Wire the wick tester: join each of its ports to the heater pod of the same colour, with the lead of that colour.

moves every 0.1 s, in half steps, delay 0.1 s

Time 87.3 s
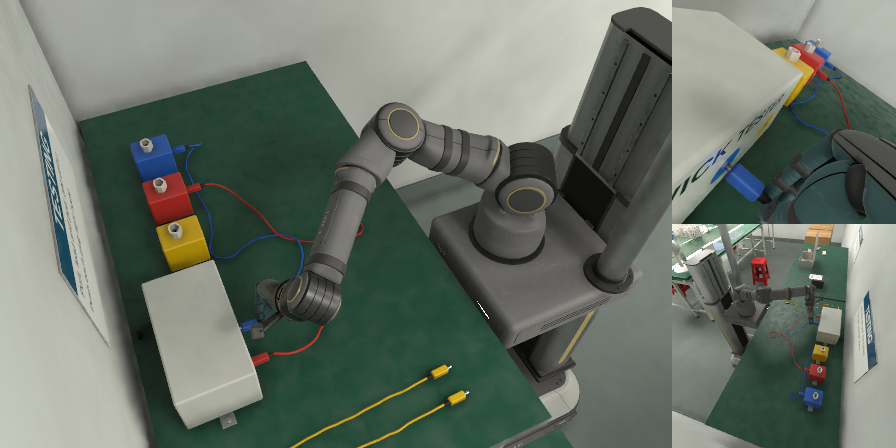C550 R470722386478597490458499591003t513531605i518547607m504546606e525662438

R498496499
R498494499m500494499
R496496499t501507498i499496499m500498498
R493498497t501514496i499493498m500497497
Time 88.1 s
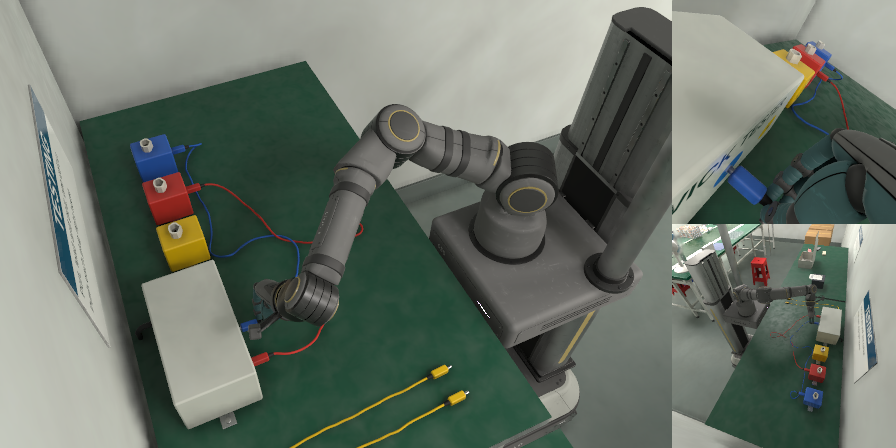C550 R469721385478597490458499591000t511531605i517546605m503542605e525663437

R481500493t504525489
R486500492
R487500495
hold
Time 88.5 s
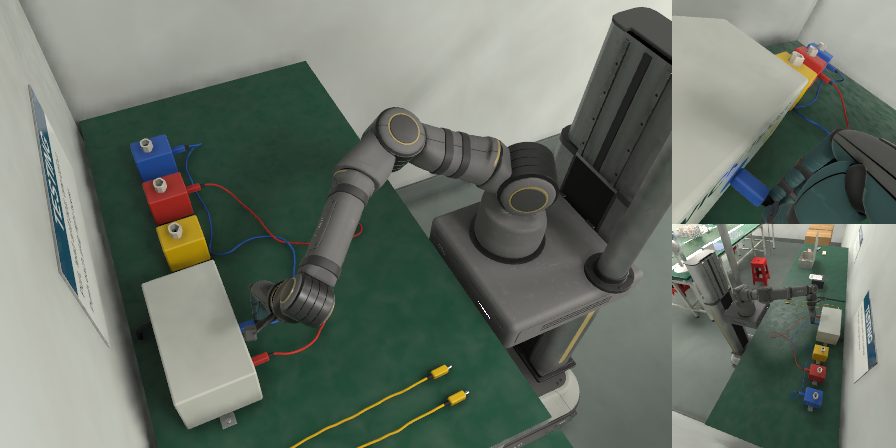C550 R468721384478597491458499591000t510532604i514546605m504541604e525663435

hold
hold
R493502497t505522490i503486493m500495497
R496502499t504509496i503495497m500504499
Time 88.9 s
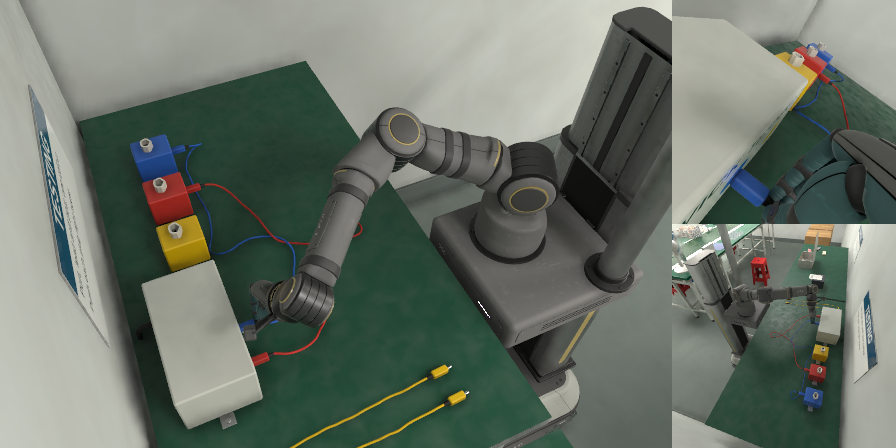C550 R468721384478597491458499591000t510532604i514546605m504541604e525663435

R496502499t502494500i501507500m499513501
R494502498t501489500i499512500m499516501
R496500499t501488501i500512501m499515501
Ri500509500m500507500
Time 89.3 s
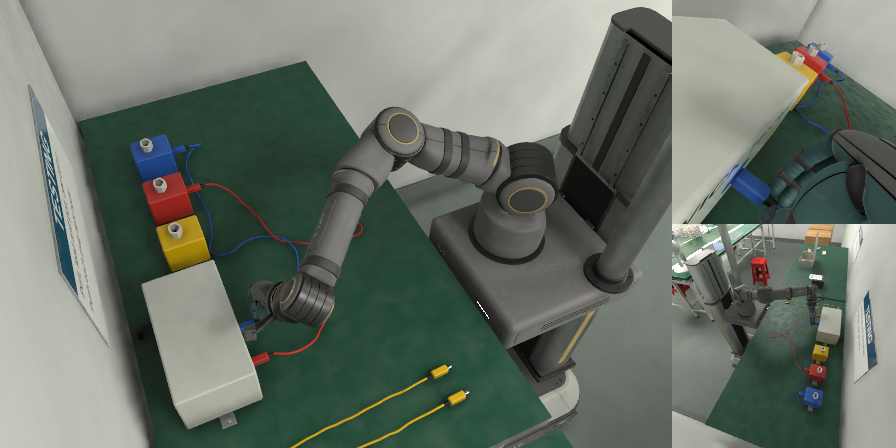C550 R468721384478597490458499591016t512526604i518554605m504554605e525663436

Rt500497500i500503500m500502500
Ri500499500m500499500
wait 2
R507476505
R516452508500496500500
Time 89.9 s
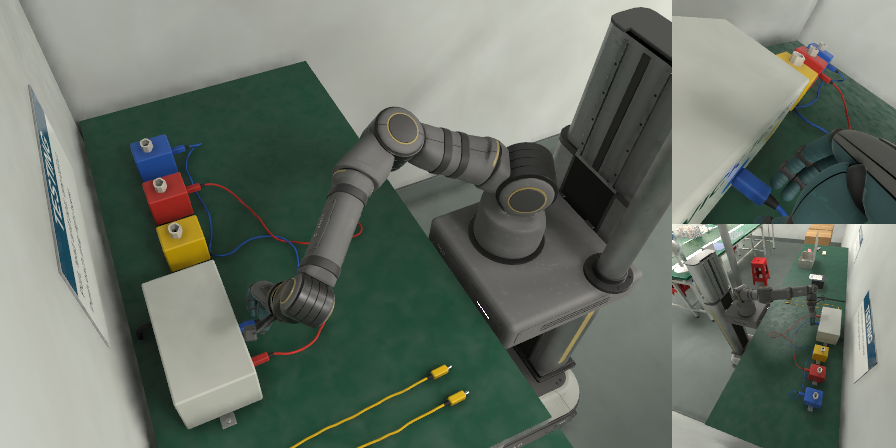C550 R468721384478597490458499591024t512521604i518558605m503558605e525663436

R529438509501476498500
R538442507501454498500
R549458496501436498500
R557474486501428498500e529468574
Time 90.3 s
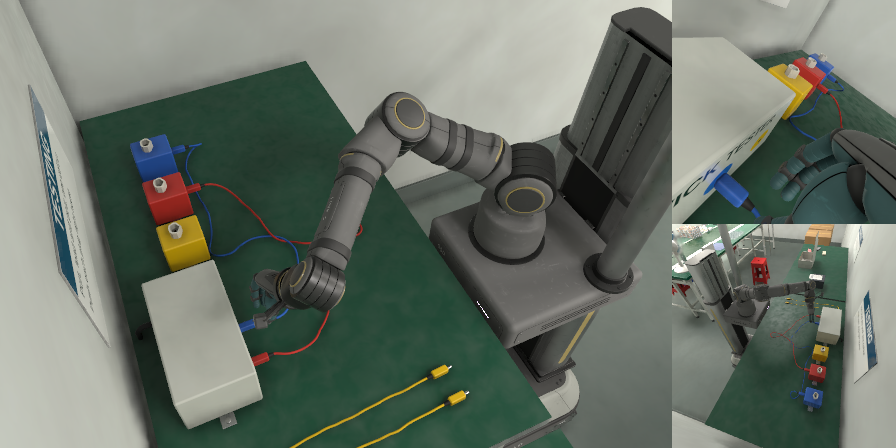C550 R471713385479597488449500586024t512521604i518557605m503558605e528657441

R563488478501424498500e526480570
R564494474501424498500e523490567
R564498474501426498500
R567500473501426498500
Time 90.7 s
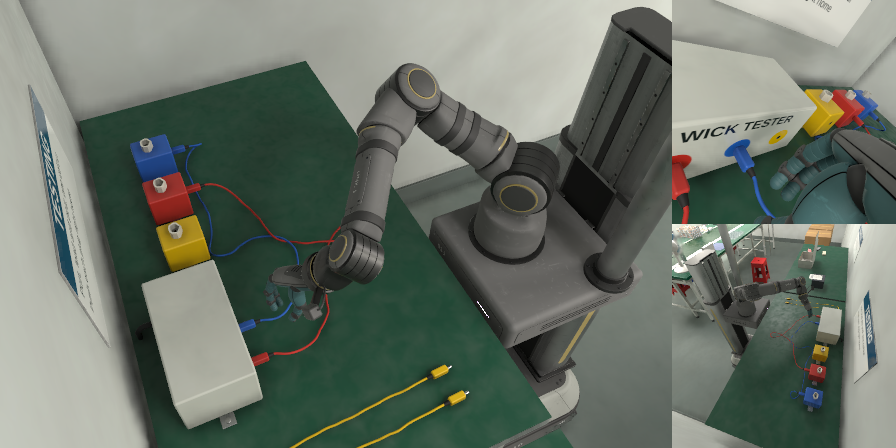C550 R481710382486597481418499558024t512521604i518557605m503558605e532653452

R565502472501426498500
R566502470501426498500e515516555
R565502472501426498500e510524551
R566502470501426498500e507528548
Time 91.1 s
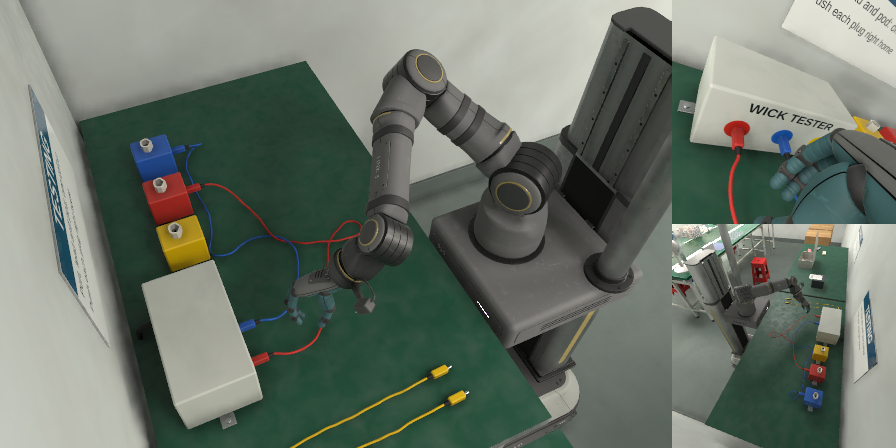C550 R492710377495598478402500519024t512521604i518557605m503558605e535653461

R563502471500426500500e506530543
R564502469500426500500e502532538
R564502469500424500500e503530531
R564502469500424500500e508512523
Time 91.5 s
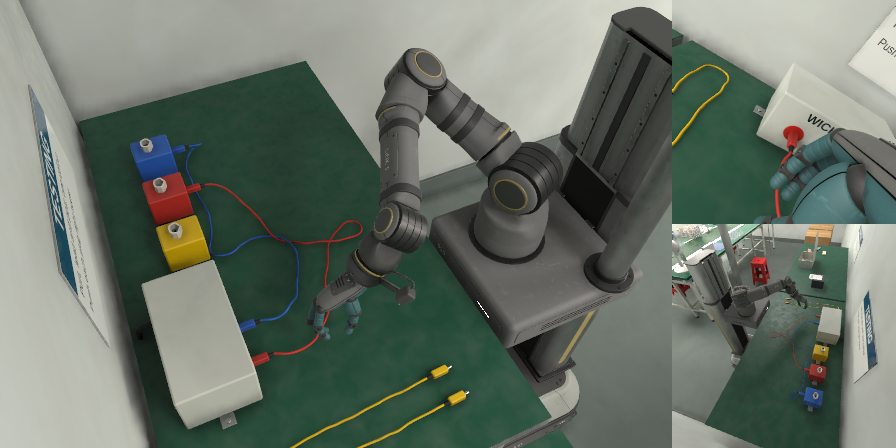C550 R503711373505598479403500477024t512521604i518557605m503558605e536658468

R564504469500424500500e507508516
R564502469500426500500e507496505
R566502468500426500500e496506499
R566502470500426500500e492504493
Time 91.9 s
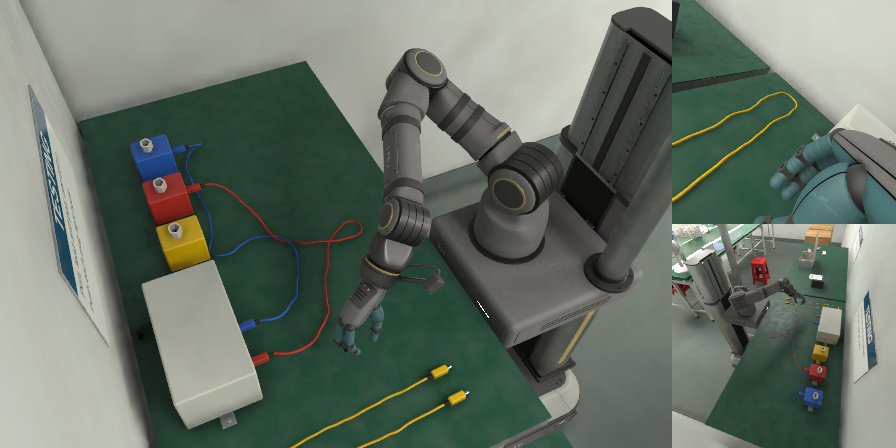C550 R514711368513598483421500439024t512521604i518557605m503558605e537659471

R566502468500426500500e482516486
R564502469500426500500e480510479
R565502467500424500500e478508470
R565502467499424502500e476506463
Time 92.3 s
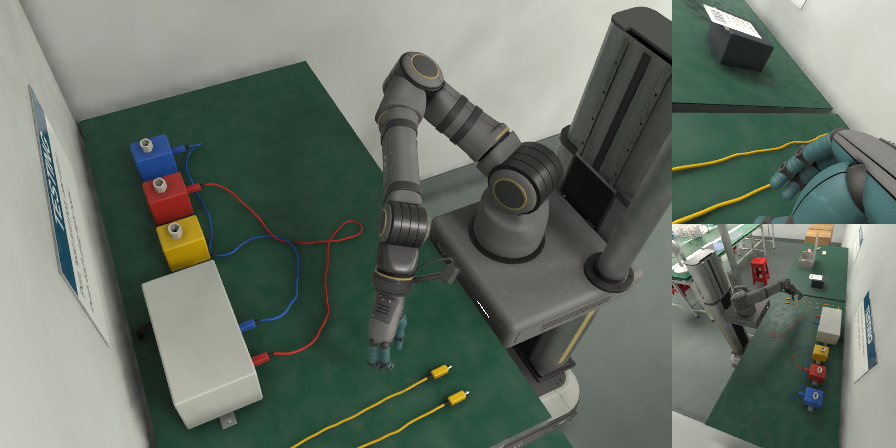C550 R526712363518598490452500412024t512521604i518557605m503558605e535661469

R566502468499424502500e472512457
R566504468499426502500e471510450
R566506470499426502500e472506441
R566508470499426502500e472504435
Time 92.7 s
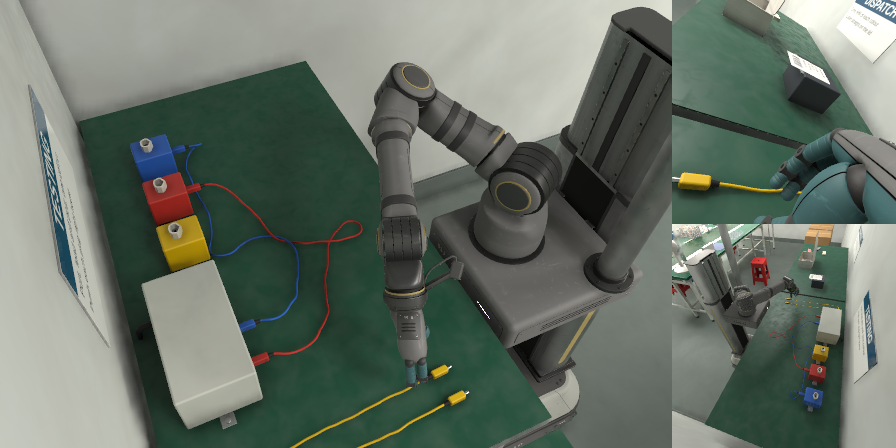C550 R537712358520598498493500400024t512521604i518557605m503558605e531662463

R562518475499424502500e473510431
R554526478499428502500e477508433
R537522487500448500500e485506451
hold
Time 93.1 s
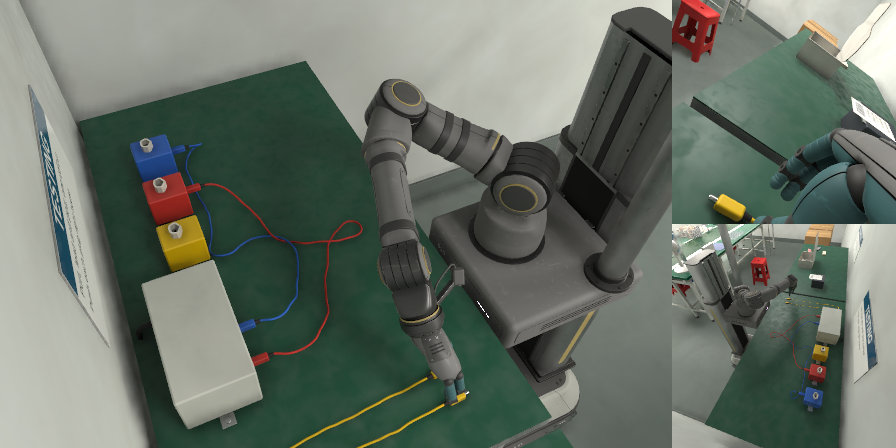C550 R546714354518598505530500405024t512521604i518557605m503558605e527663452

hold
hold
hold
R502530501500498500500
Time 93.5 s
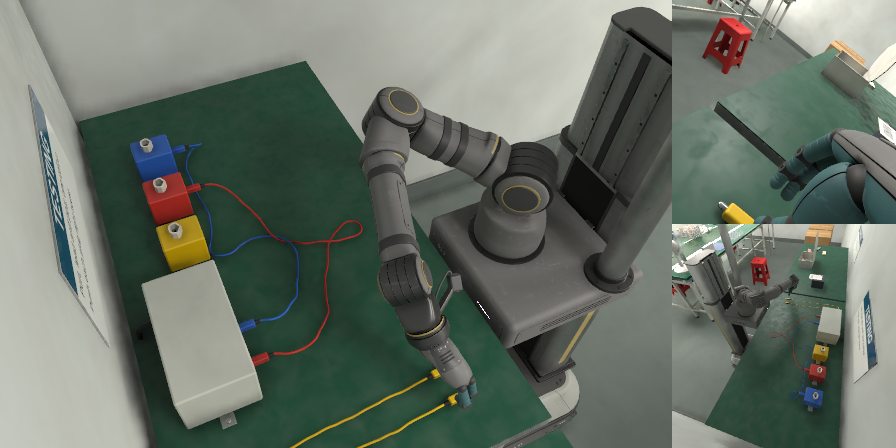C550 R549716353517598508546500411024t512521604i518557605m503558605e526663449

R506558502499498502500
R507572503e495510491
R507564503e499496491
R505544504e501492492
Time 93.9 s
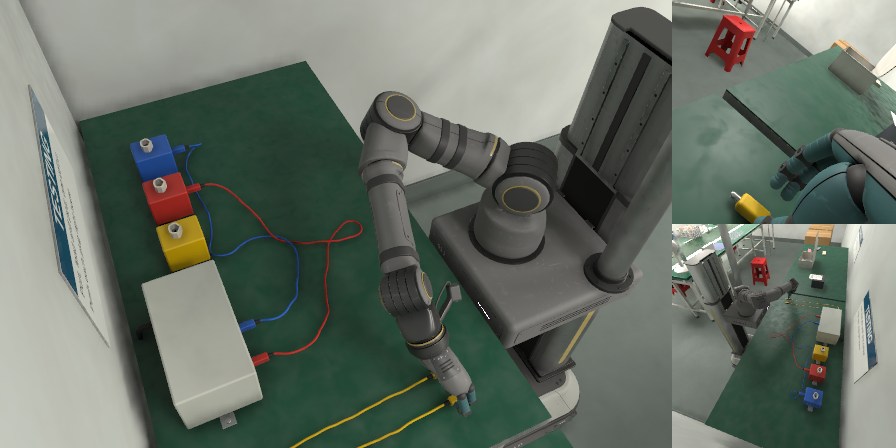C550 R550725353516598508547500412024t512521604i518557605m503558605e525665448

R505528504
R503514503
hold
hold
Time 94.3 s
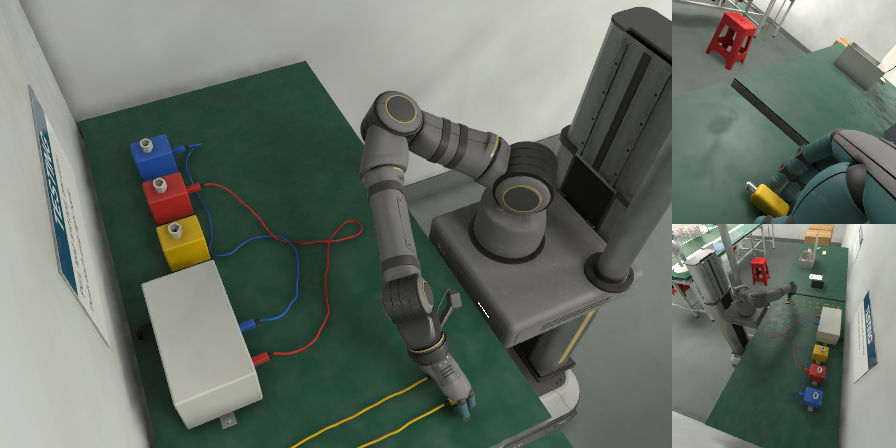C550 R551730353516598508547500411024t512521604i518557605m503557605e525664447

Rt500502500i500498500m500498500
Rt500505500i500496500m500496500
Ri500496500
Rt500504500i500496500m500496500
Rt500504500i500496500m500496501
Rt500504500i500496500
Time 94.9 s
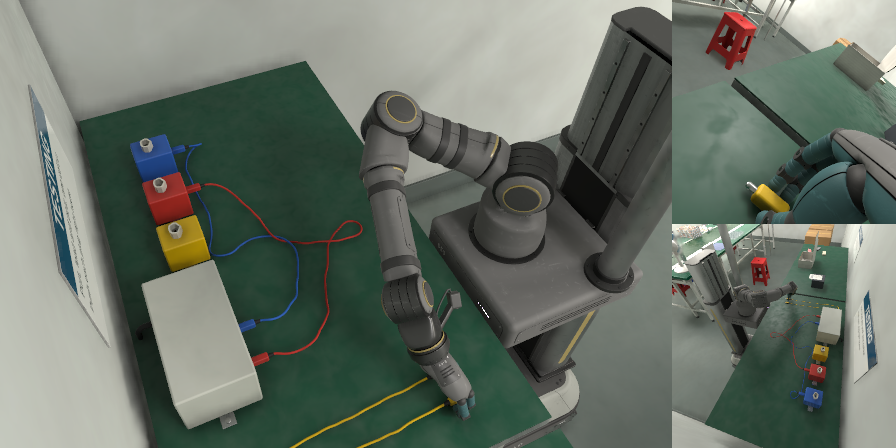C550 R551730353516598508547500411015t512525604i518553605m503554605e525664447

Rt500504500i500495500m500496500
Rt500499500i500498500m500495500
Ri500501500m500497500
Rt501507498i500496498m500499499
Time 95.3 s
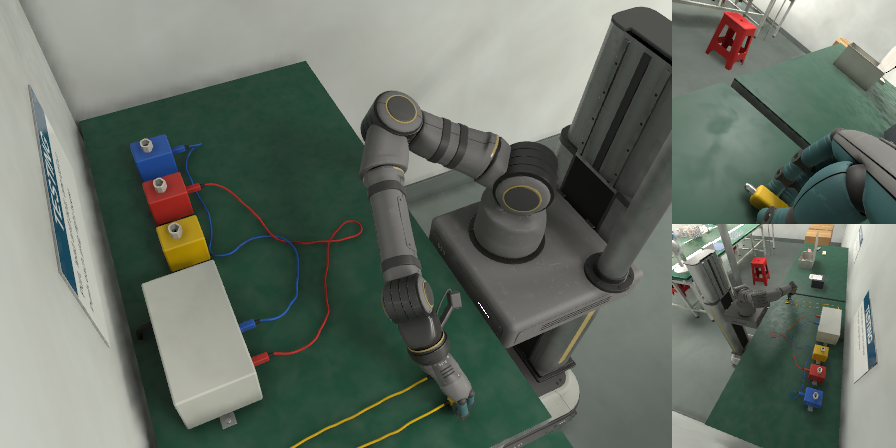C550 R551729353516598508547500411011t512527605i518550606m503551605e525664447

Rt501515496i499492497m500498499
Rt502519494i499489496m500497498
Rt502517494m500496498
Rm500495498
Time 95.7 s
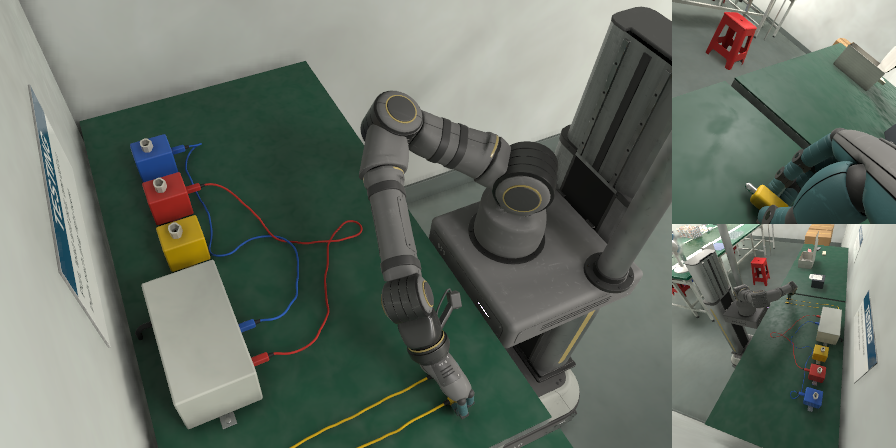C550 R551730353516598508547500412008t513529604i517550605m503550605e525664447

Rt502515494i500489496
hold
hold
R497474501500504500500
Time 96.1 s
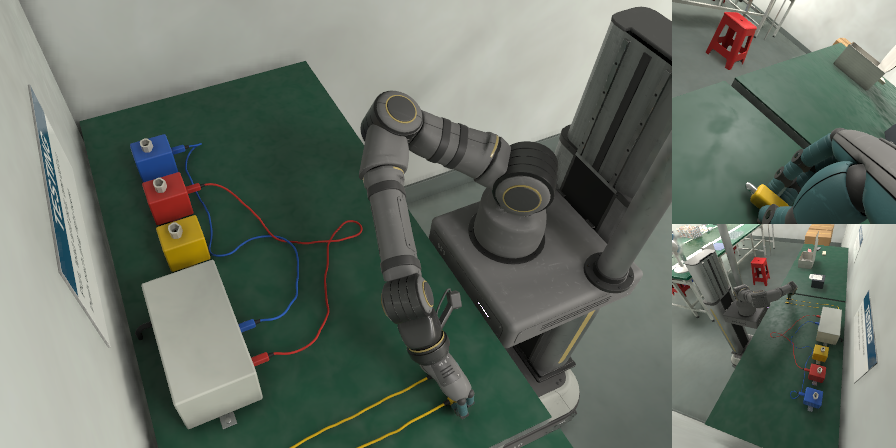C550 R551730353516598508547500411008t513529604i518550605m503550605e525664447

R492448503501512498500
R480430513501532498500
R467434523501554498500
R451448537501568498500
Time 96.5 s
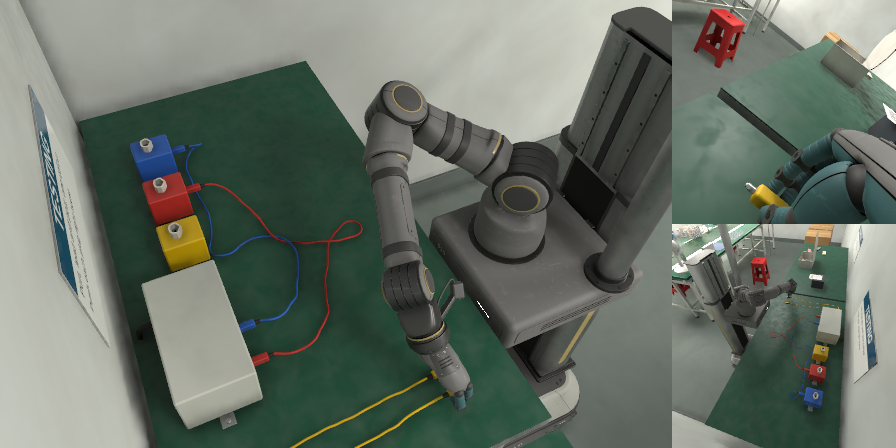C550 R549722354517598507538500407008t513529604i518550605m503550605e527660449

R440466543501574498500
R432480546499576497500
R429490549499576497500
R429496549499576497500
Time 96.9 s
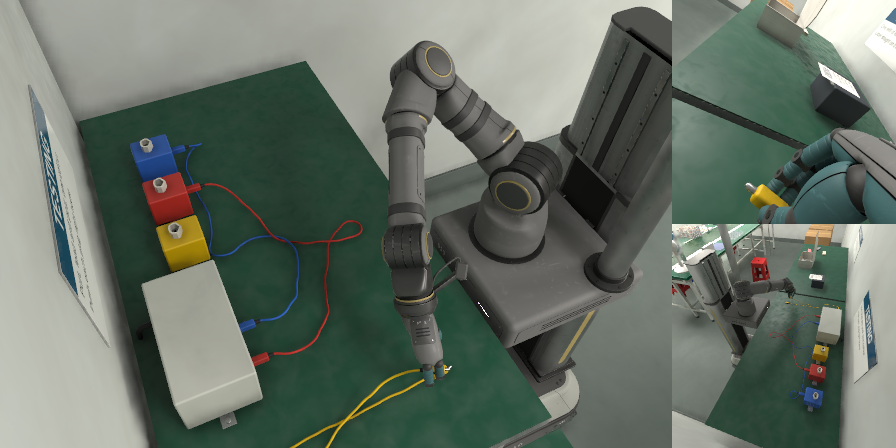C550 R540716361519598499497500400008t513529604i518550605m503550605e538648460

R428500551501574498500
R429500549501574498500
R429500549500574500500
R429500549500576500500
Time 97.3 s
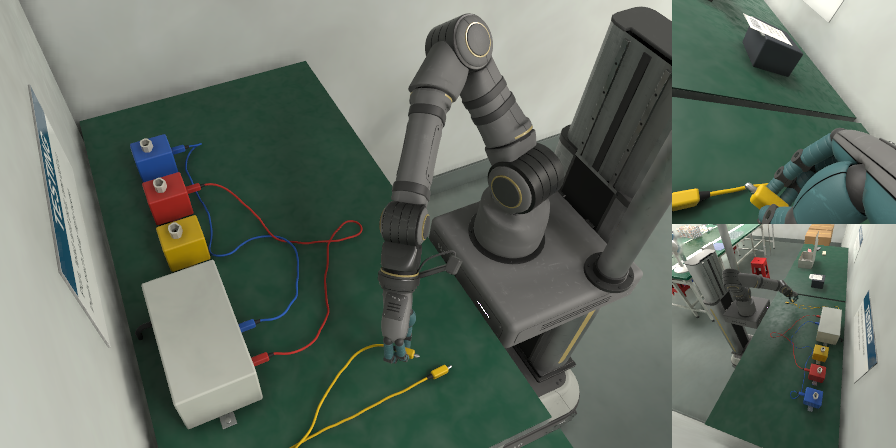C550 R528716368519598491456500410008t513529604i518550605m503550605e552637463

R428500551500576500500
R429500549498576499500
R429500549498576499500
R429500549498576499500
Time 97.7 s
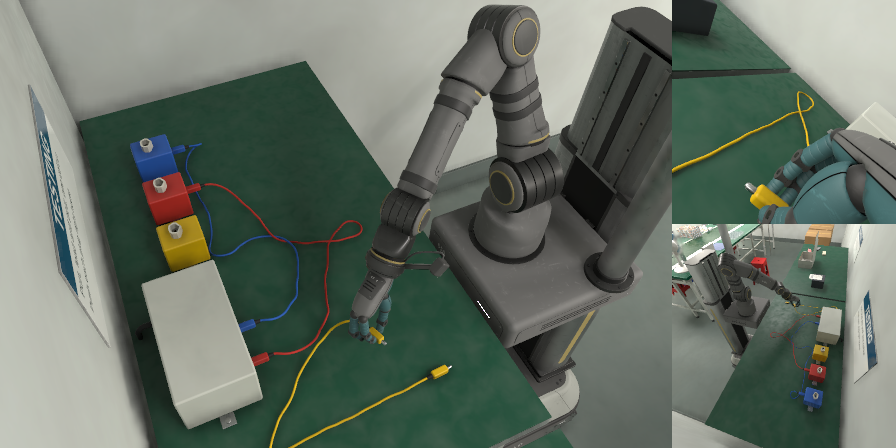C550 R516716376513598483422500437008t513529604i518550605m503550605e567627455

R429498549500576500500
R429500549500576500500
R431502548498574499500
R431506548498574499500
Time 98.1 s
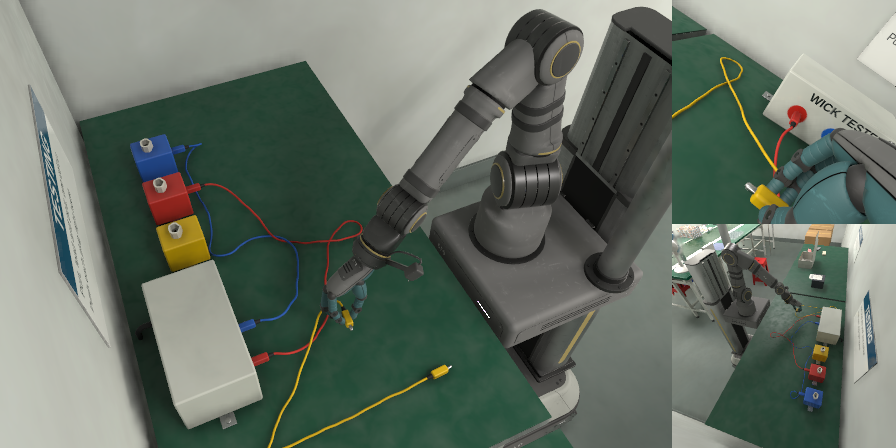C550 R505715384505598478403500475008t513529604i518550605m503550605e577622440

R429502549498576499500
R427500549497578501500
R425498548497578501500
R428498547499576502500t501515495
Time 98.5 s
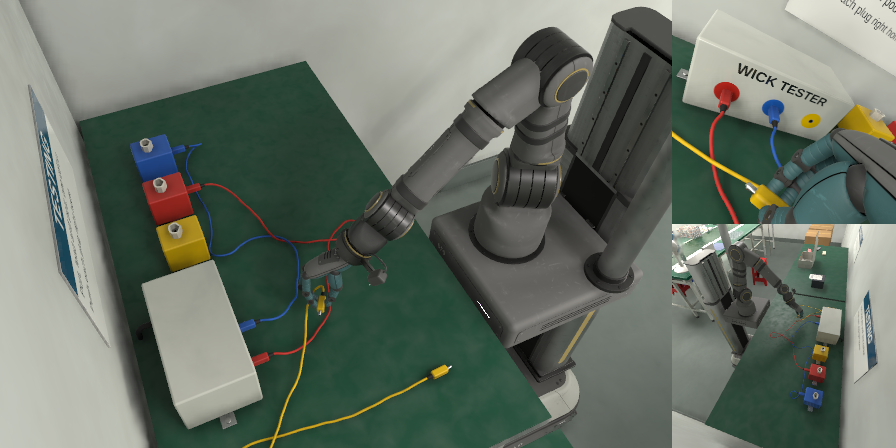C550 R494716392496597477402501517008t513529604i518550605m503550605e578623428

R428498547499576502500e475526421
R427500544499576502500
R425504541499576502500
R424510534499576502500
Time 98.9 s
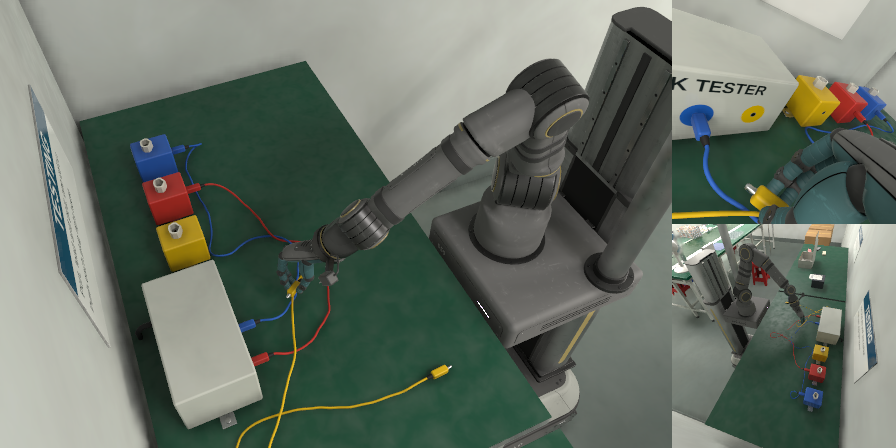C550 R481716399486597480418500557008t512529604i518549605m503550605e574626415

R424516524499574502500
R425524509499566502500
R431530494499552502500
R452526492499532502500
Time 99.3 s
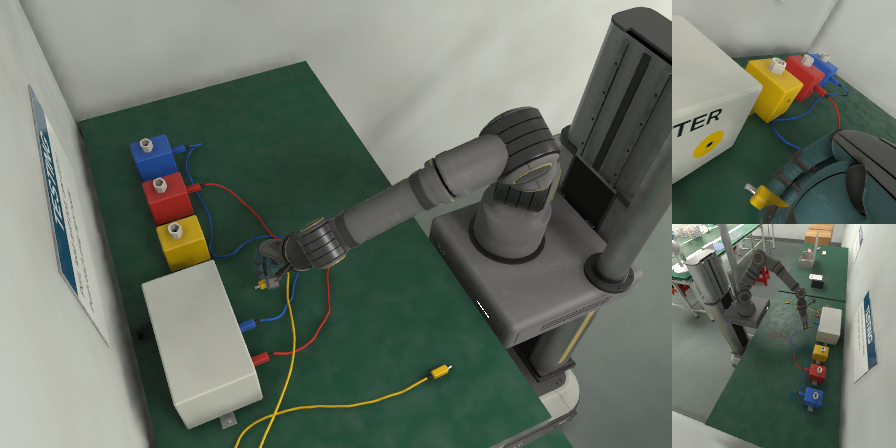C550 R469719403479597487447500585008t512529604i518549605m503550605e564636402

R472516493
hold
R497500501
R499500502500500500500
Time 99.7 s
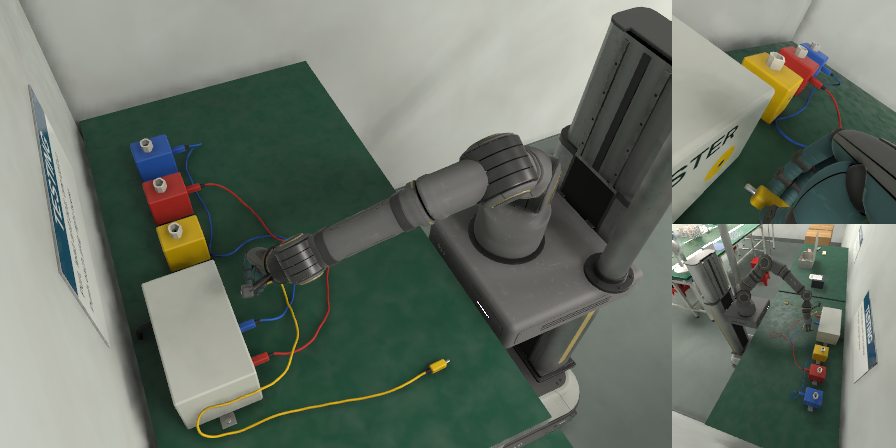C550 R464721402477597489456500590008t512529604i518549605m503550605e558643397

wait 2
R487498495497504501500
R476498490497508503500
R470498488
R471500491
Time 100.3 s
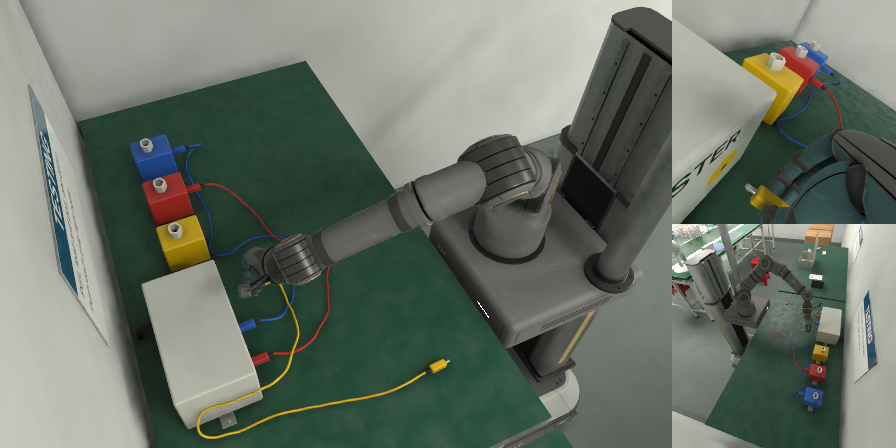C550 R463721401476597489458500591008t512529604i518549605m503550605e557644397

R477500493
R481500493
R483498493
R485498494
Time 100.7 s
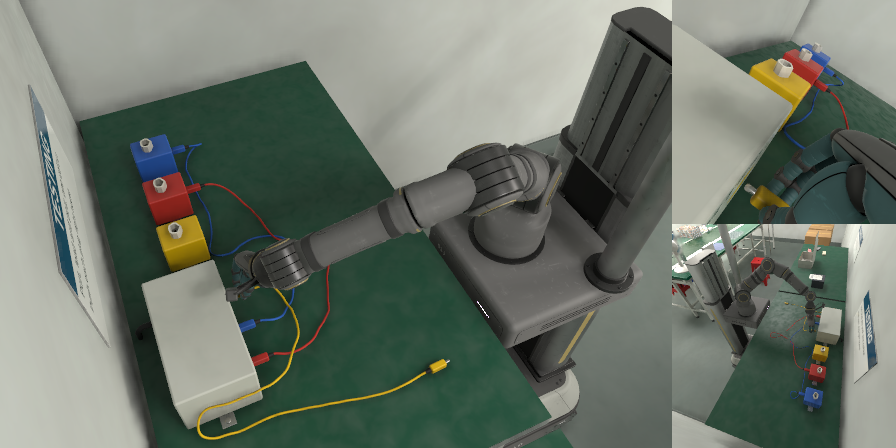C550 R458721400476596489460501591008t512529604i518549605m503550605e554646396

R487498495
R487498495
R487500495t504515495
hold
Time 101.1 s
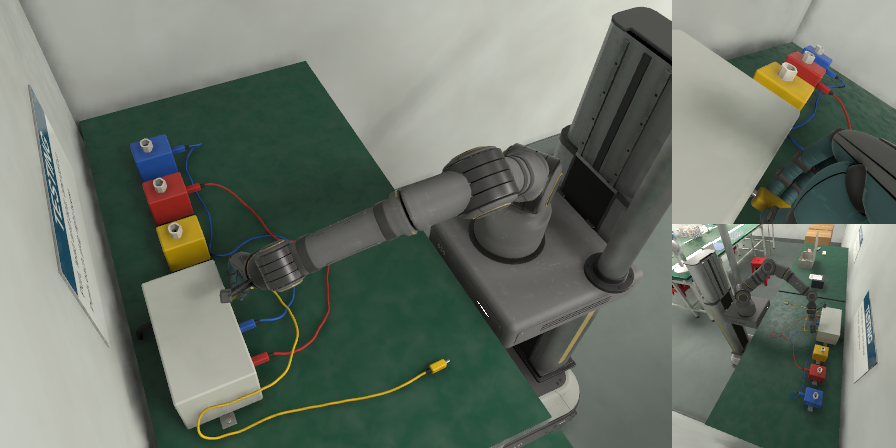C550 R457721399476596489460500592008t511529604i518549605m503551605e552648396

R497500497
R503500499
R504500500t507515495
hold
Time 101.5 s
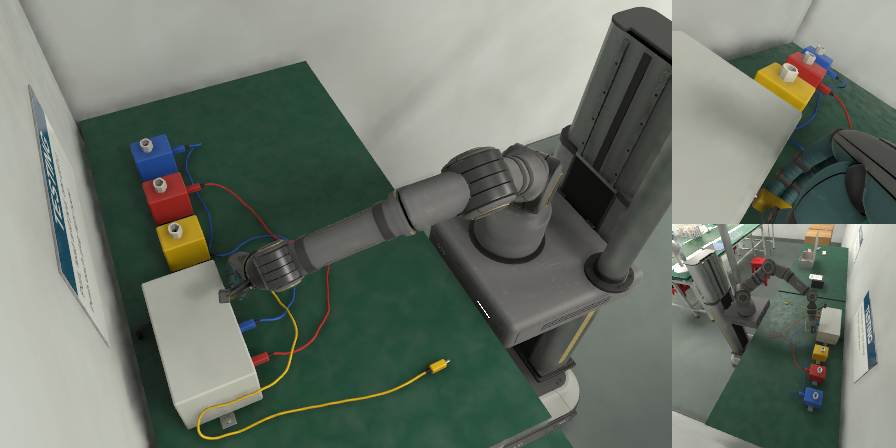C550 R456721399476596489460500592008t510529604i518549605m503551605e552648396

hold
hold
hold
R500496500t502508498i499495498m500497499
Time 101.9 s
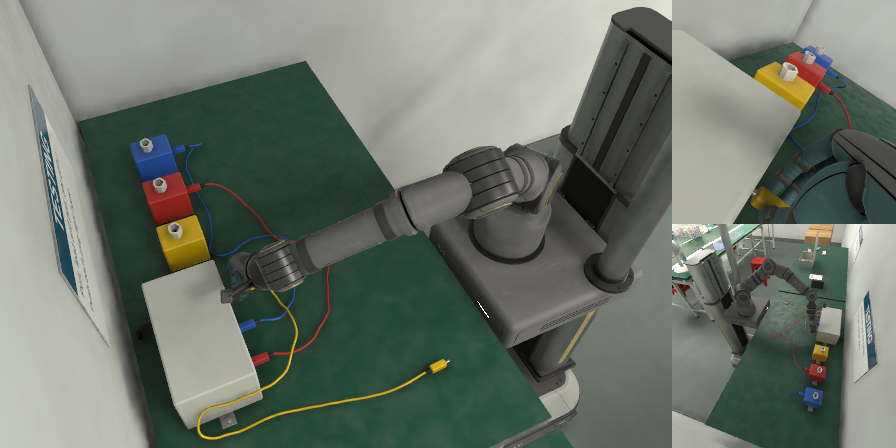C550 R457721399475596489460501591008t512529604i518549605m503550605e553648396

Rt499500500i500499500m500500501
R502494501t500499500i500501500m500501500
Rt500499500i500501500m500502500
Rt501498500i500502500m500503500
